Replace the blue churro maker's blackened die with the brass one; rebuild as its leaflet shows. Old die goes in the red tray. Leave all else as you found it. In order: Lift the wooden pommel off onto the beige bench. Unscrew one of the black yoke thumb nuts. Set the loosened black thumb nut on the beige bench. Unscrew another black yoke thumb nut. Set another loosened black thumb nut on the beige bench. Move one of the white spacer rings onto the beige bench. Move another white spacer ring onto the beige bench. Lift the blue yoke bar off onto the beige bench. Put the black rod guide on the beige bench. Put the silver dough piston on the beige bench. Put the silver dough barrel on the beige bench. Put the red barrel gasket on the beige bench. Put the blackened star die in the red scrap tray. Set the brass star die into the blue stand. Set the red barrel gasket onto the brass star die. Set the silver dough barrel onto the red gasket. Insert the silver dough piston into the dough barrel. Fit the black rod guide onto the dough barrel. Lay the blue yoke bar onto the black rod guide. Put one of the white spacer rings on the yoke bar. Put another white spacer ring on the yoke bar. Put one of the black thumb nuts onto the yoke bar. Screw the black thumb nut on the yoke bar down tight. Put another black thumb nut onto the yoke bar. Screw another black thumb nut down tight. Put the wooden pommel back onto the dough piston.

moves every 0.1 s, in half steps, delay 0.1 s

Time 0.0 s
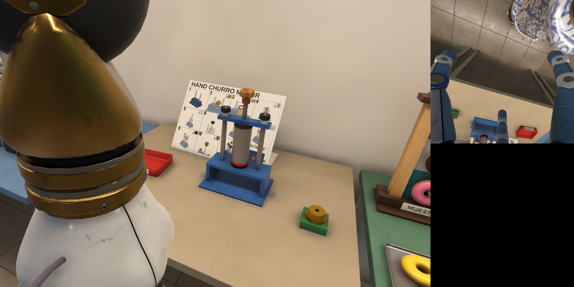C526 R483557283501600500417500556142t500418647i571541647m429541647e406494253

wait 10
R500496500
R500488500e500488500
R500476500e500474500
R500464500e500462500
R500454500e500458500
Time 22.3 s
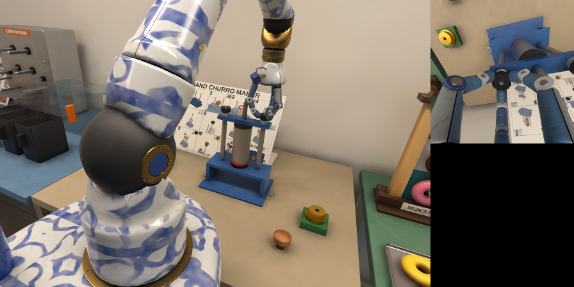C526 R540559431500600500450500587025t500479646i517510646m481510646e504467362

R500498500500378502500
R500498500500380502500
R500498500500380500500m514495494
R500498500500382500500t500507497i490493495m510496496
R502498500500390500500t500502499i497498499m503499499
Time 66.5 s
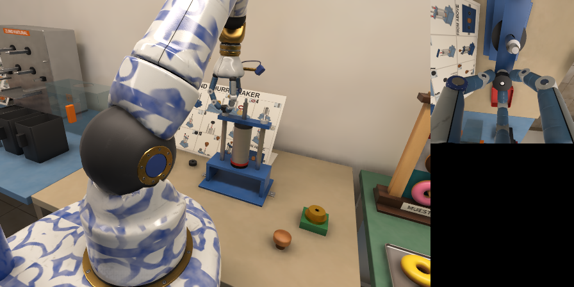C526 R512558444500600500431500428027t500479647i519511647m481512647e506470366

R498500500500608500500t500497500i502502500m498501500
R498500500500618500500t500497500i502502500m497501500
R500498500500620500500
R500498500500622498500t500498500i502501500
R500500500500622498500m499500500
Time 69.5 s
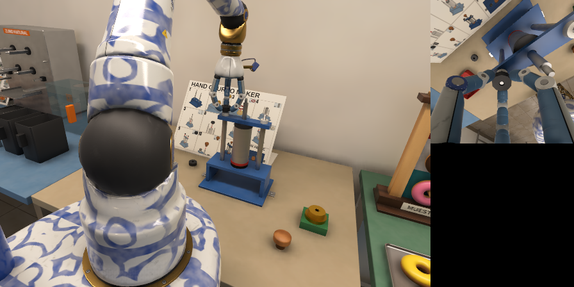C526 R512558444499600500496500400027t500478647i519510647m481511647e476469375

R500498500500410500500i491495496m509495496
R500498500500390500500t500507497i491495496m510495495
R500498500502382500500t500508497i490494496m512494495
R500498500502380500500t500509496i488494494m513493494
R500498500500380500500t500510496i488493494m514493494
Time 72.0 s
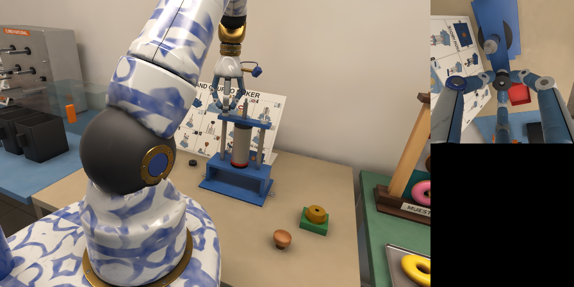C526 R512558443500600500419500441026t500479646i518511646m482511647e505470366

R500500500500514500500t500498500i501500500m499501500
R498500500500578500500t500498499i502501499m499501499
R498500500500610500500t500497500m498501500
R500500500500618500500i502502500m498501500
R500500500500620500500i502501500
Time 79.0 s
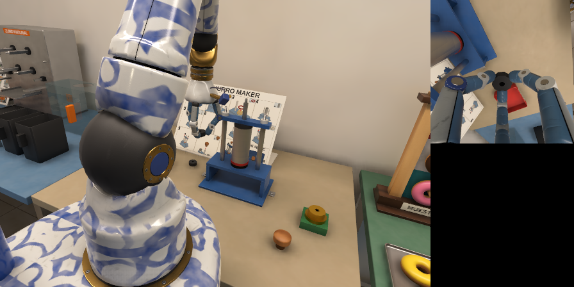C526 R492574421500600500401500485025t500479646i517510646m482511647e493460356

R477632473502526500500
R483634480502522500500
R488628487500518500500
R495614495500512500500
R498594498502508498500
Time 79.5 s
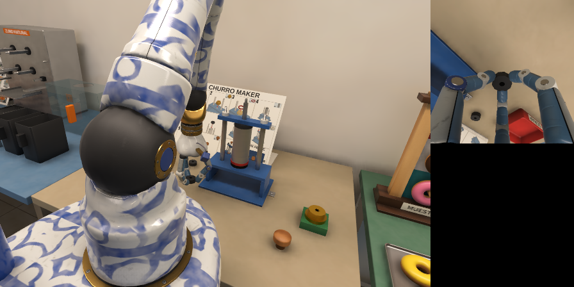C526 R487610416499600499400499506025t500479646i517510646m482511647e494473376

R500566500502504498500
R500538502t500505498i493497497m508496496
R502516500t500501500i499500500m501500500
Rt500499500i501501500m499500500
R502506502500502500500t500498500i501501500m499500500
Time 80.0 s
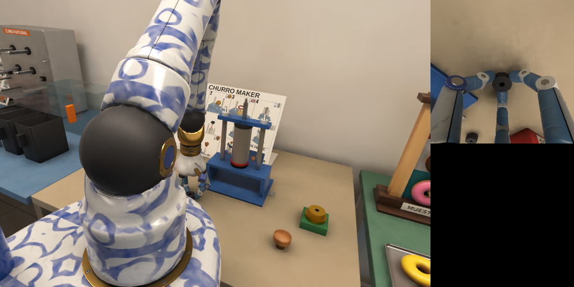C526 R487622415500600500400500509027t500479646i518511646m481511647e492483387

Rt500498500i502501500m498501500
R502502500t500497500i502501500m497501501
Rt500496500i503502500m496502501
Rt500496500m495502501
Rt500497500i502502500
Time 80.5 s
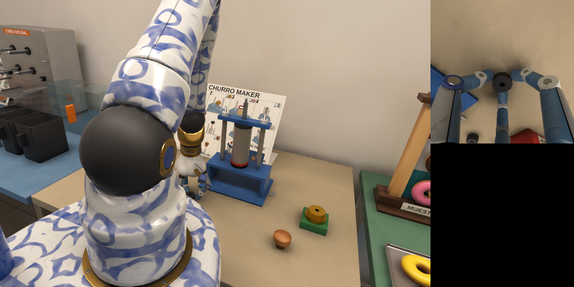C526 R487623415500600500400500510031t500475646i521512646m481512646e492483387

R500490500m494502502
R500466500
R502432502t500500501
R502396500500502500500i501500501m500500499
R506372501500506500500t500503501i498498501m504498499
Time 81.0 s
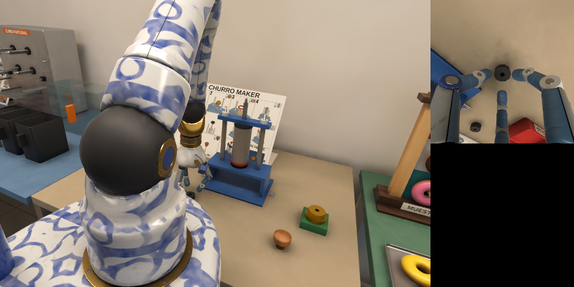C526 R487612416500600500400500510038t500473646i522513646m475514647e492478382

R510364502498508500500t500502499i498498499m506497498
R517362505498510500500t500501500i499499500m501500500
R525362509498514502500t500502500i498499500m501500500
R533362510498518502500t500505499i495497499m504498499
R544366513498522502500t500499500i500500501m501500500
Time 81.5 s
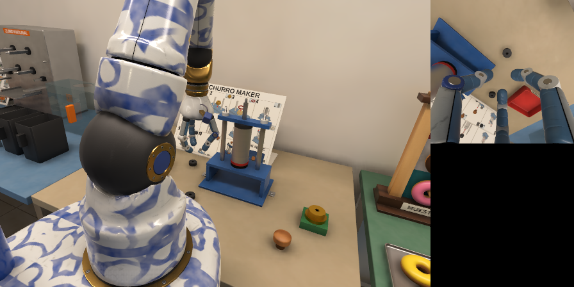C526 R491576417500600501402500520032t500476646i521512646m479512646e491460357

R558374517498526502500t500503499i496498499m505497499
R573382523498530500500t500499501i502501501m499500501
R590396528498536500500
R606414533500542500500
R619442536500546500500t500499500
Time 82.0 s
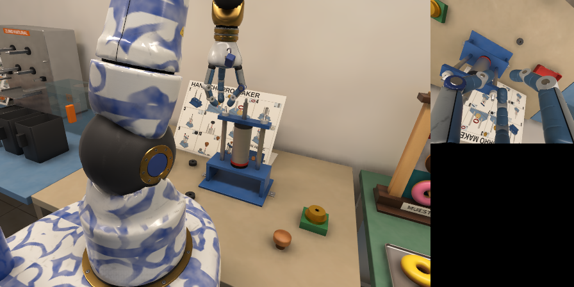C526 R510545422500600500412500547029t500477647i519511646m481511646e489456347

R625476537500550500500
R616510533500550500500
R589540524500544498500
R556564515500532498500
R525582507500518498500
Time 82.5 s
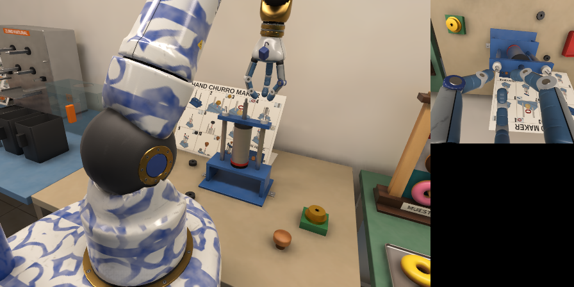C526 R538545430499600500438500579030t500476646i520511647m480511647e502464357

R510582502t500505500i496498500m504498500
R502566500
R500540500i495497500m505498500
R500516500t500505500i495497500m505498500
Ri495497500m505497500
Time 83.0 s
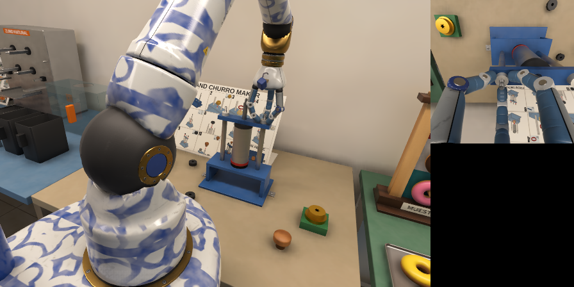C526 R540562431500600500442500582021t500481646i516509647m484509647e506468363

R500500500t500500501i495497500m501499500
Rt500502499i496498498m504497498
R500492500t500506497i493496496m508495495
R500468500t500508496i492496495m510495495
R498444498t500505498i495497497m506497497
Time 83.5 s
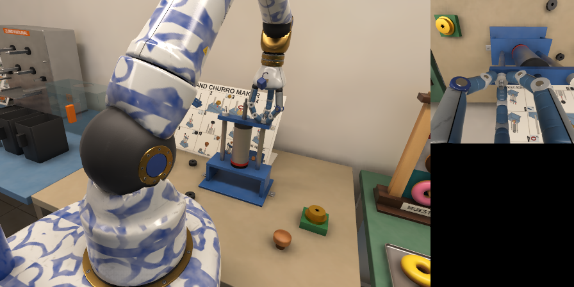C526 R540560431500600500442500582016t500483647i513508647m486508647e506468362

R498432491
R494440478
R488466457t500505498i495496497m506496497
R480500435m506497497
R476540416
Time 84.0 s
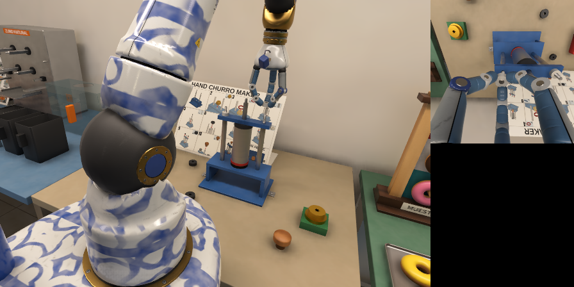C526 R538547424500600501442500582017t500483647i513508646m486508647e501463356

R473572409
R476592416t500506497i494496497m506496497
R479606429i493496497m507495497
R483616442t500507497i493495496m507495496
R485622452
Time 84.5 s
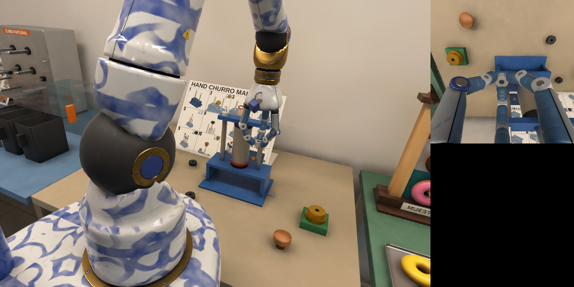C526 R532570403500600500442500582016t500483646i514508646m486508647e497458347

R487624461m508495496
R490626469
R494628478
R497622485
R497608493
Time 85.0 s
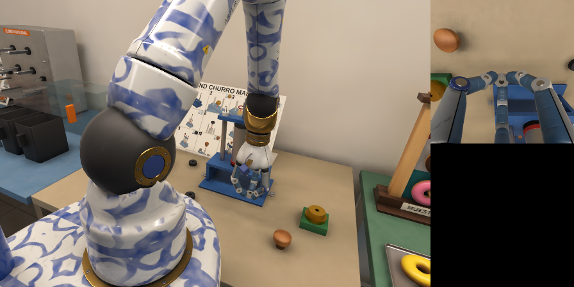C526 R529605394500600500442500582016t500483646i513508646m486508646e509468359

R498586498
R500560500
R502536500t500504498i496497498m504497498
R500514500502502500500t500501500i499500500m501500500
R500502500t500499500i501500500m499500500
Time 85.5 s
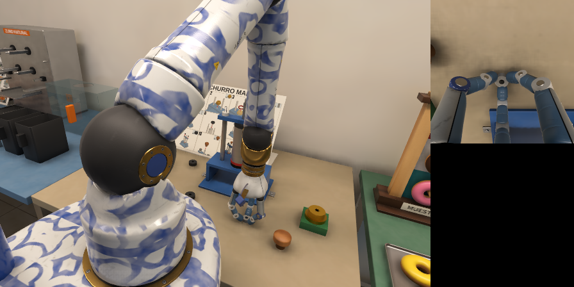C526 R529623393500600500442500582016t500483646i514508646m486508646e517482372

Rt500498500i501501500m498501500
Rt500497500i502501500m498501500
Rt500496500i503501500m497501500
Rt500495500i504502500m496502500
Rt500495501i504503501m495502501
Rt500495501i504503500m495503501
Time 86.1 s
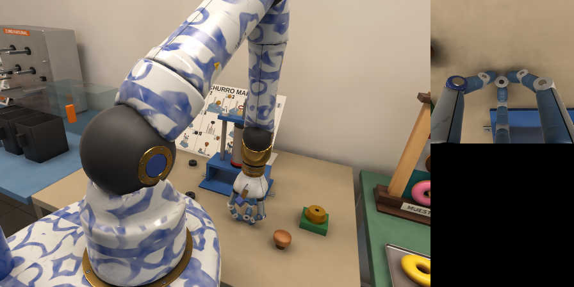C526 R529623393500600501443499582022t500480646i516509646m484509646e517482372

R500500500500502500500
R500482500i503502500
R500456500500500500500t500496501m496502501
R500420500500498500500t500500501m499501500
R500390502t500501500i500500501m501500500
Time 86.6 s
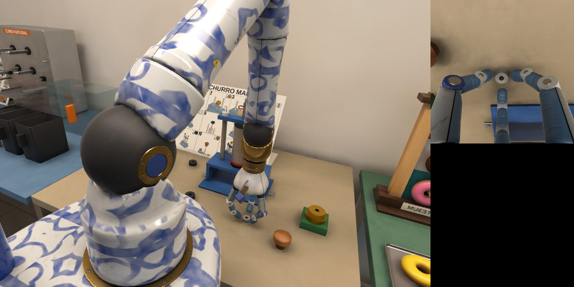C526 R529618393500600501444499583032t500475647i520512646m479512647e516478369

R499374506t500502500m501499500
R496366511
R494366519
R493366525
R489368535498500502500
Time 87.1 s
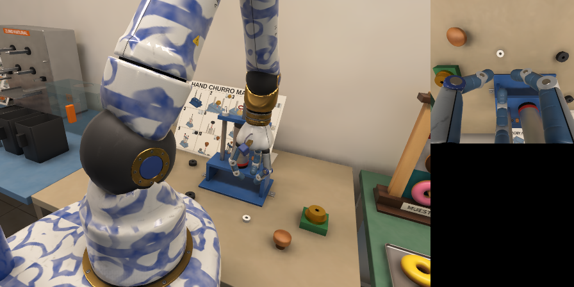C526 R528585396501600501443499582031t500476647i520512647m479512647e501460349

R485372546
R480380559
R477386573
R472400590
R465420603
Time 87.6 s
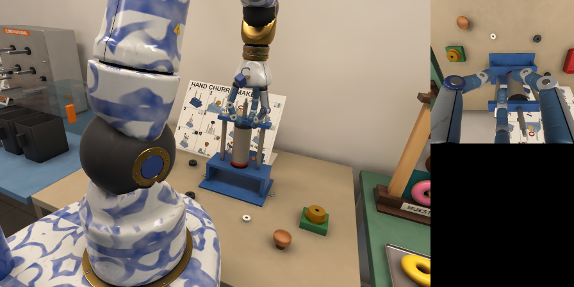C526 R524552409500600501443500582031t500476647i520512647m480512647e490455342

R464452611
R461484615
R466520601
R472550580
R484572550502498498500
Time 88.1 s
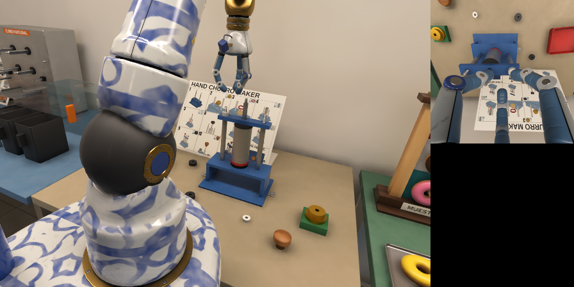C526 R514542437500600499443500582031t500476647i520512647m480512647e496462359

R493584523t500502500i498499500m502499500
R497574506502500500500t500506500i495497500m505498500
R500552502
R500528500t500506500i495497500m505497500
Rt500506500i495497500m504497500
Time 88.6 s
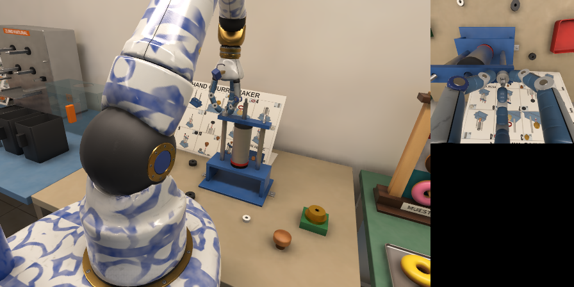C526 R512561443500600500443500582023t500481647i517510647m483510647e498469368

Rt500506500i495497500m504497500
Rt500503498i496498498m503498498
Rt500505496i492495495m508496495
R500484500t500506496i491494494m509495494
R500458500m509495496
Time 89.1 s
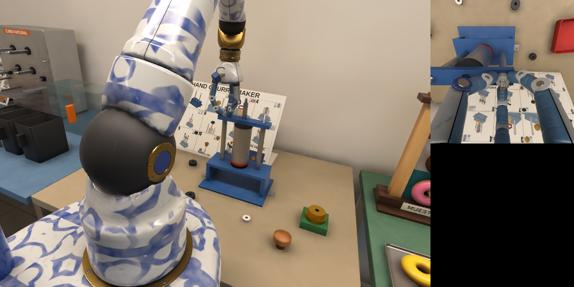C526 R512562443500600500443500582017t500484647i514509647m485509647e499469368

R494438497500504500500m508496496
R489434494500510500500i492495496
R471454484500520500500
R448482473500530500500
R426520461500538500500
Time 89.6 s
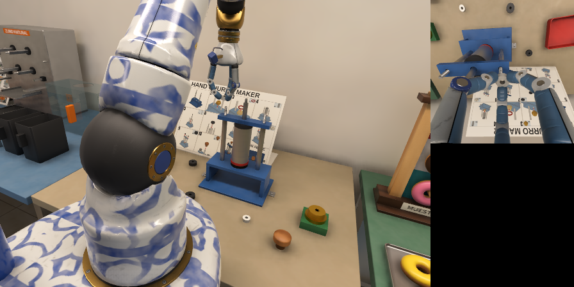C526 R509549442500600501449499586016t500484646i514508647m486508646e495465364

R412554452500542500500
R412580452500542502500
R419594456500538502500
R430606462498532502500
R441612468500528500500
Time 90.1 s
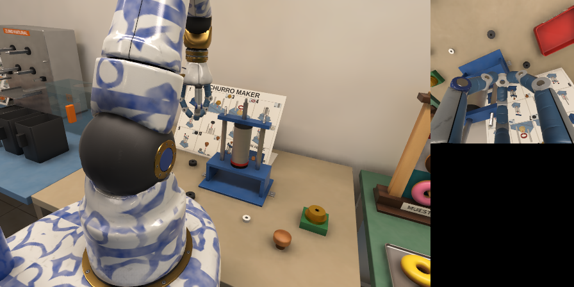C526 R487564431500600501484499599016t500484646i514508647m486508646e486460359

R452620474500526500500
R463624480500522500500
R476628487502516502500
R489630494502510502500
R496618497502506500500
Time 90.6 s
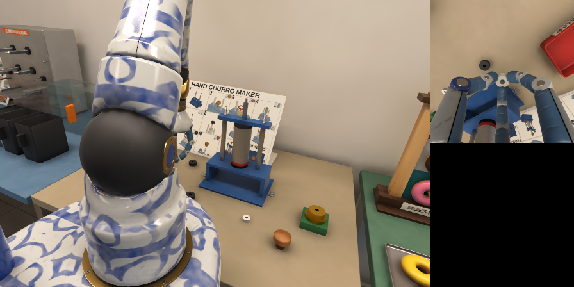C526 R475597424500600500506500600016t500484646i514508647m486508646e482470375

R498602500
R500578500
R502554502i493496496m506497497
R502528500t500502499i497498499m503499499
R502508500500502500500t500499500i501500500m499500500
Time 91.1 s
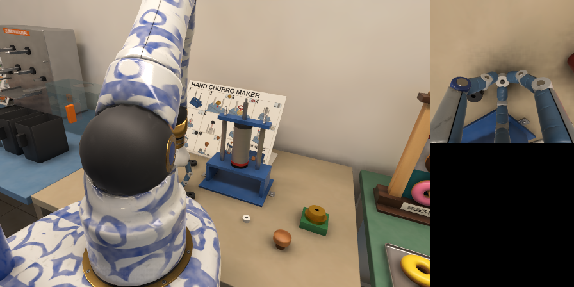C526 R474622424500600500508500600016t500484646i514508647m486508646e480485390

R502504500500502500500t500498500m499500500
Rt500498500i502501500m498501500
Rt500497500i503502500m498501500
Rt500495501i505503501m496503501
Rt500494501i505503501m496503501
Ri505503502m495503501
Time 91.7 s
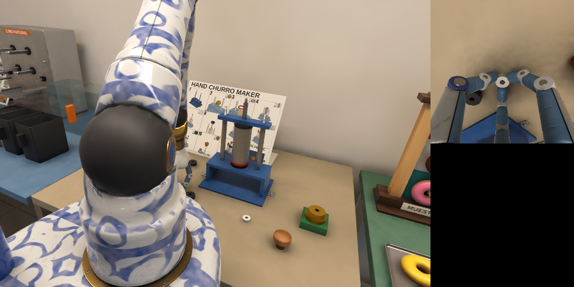C526 R474623424500600500509500600020t500482645i516509645m484509645e480485391

hold
R502488500t500489501i510506501m490506501
R502464500t500482501i517510501m484509501
R502426500500496500500t500482500i516509500m484509500
R504392501500492500500t500485500i514508500m486508500
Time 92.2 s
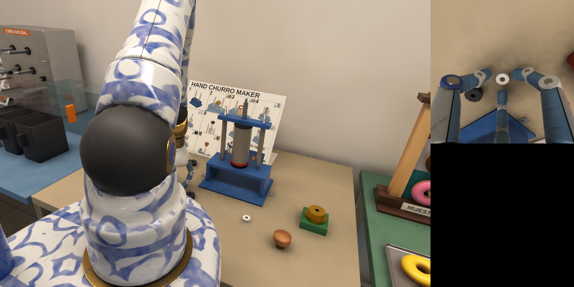C526 R474619424500600500509500600043t500470647i525515647m475515646e480483389

R510372502500488500500t500486500i513507500m487508500
R516364501498484500500t500485500i514508500m486508500
R524366503498480500500t500488500i511507500m489506500
R531368506498478500500
R537380507498478500500
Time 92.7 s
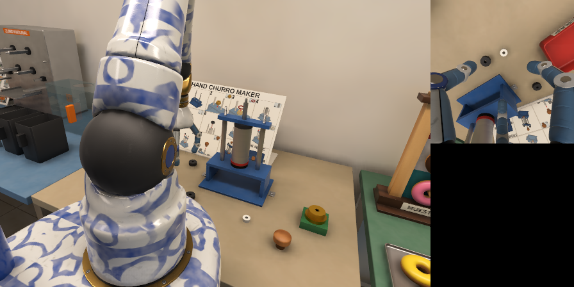C526 R478587424500600501497499600091t500446647i546526647m454527647e484465367

R540394506498476502500
R542408506498476502500i501500500
R545418509498476500500
R547428509498476500500
R547438507498476500500
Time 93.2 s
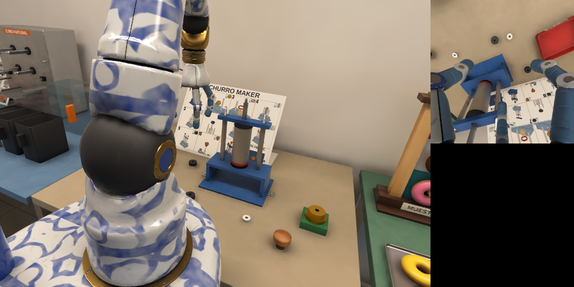C526 R489559426500600501476499597097t500443647i549528647m451528647e485458353

R547446507498476500500
R547452507500476500500
R547460509500476500500
R547464507500476500500
R549470508500476500500
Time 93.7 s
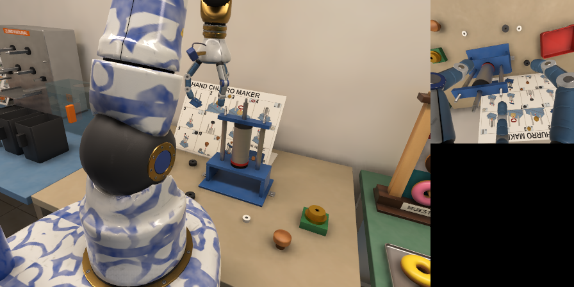C526 R501545428499600501455499589097t500443647i549528647m451528647e488457351

R549474508500476500500
R547480509498476500500
R545486509500478498500
R547490507500478498500
R546492505500476500500
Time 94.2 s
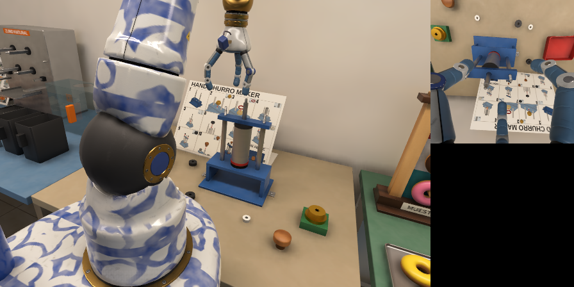C526 R514539430499600500436499577097t500443647i549528647m451528647e492459353

R546498507500476500500
R543504508500478500500
R542508506500478500500
R542514506500476498500
R538522505500476498500
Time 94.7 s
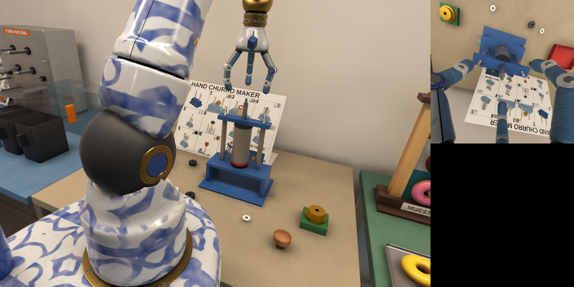C526 R526539432499600500421499561097t500443647i549528647m451528647e499462356

R531530506502476500500
R524540505502480500500
R514548501500484498500
R508564500500490498500
R502582500
